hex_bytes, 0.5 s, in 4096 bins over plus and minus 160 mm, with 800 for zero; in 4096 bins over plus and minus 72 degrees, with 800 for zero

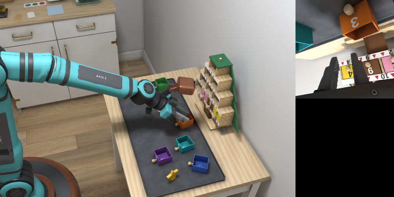R 150 957 921, 80 60 -1, 1 0 100, 24. Camera 1050, -1 68 73, 100 1 0

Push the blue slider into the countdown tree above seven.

83F1CA8C38BC8FD8BBC78
